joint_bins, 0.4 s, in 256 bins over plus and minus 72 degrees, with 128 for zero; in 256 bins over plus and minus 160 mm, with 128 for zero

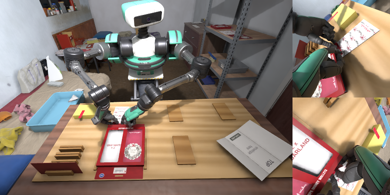R joints 113 34 -108 78 106 -96 130, 543 -160 32, -24 51 -83, -13 -86 -50, 5, tips 15 33 124, 16 61 124, 6 43 70, -10 41 63, -22 40 56. L joints 95 21 -86 78 102 -58 -40, 555 -57 23, 6 2 -100, 0 100 2, 0, tips 33 -78 94, 29 -112 121, 5 -41 64, -10 -38 59, -22 -37 55. Torso joints 173. Base. Camera 1010 28 542, -80 -3 -60, 0 100 -5

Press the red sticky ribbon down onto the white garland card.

129 132 128 129 127 127 126 19 128 128 128 127 128 129 128 128 130 128 128 130 128 127 130 128 128 128 128 128 128 128 0 128 128 128 128 130 128 128 128 128 128 128 128 128 128 128 128 128 128 128
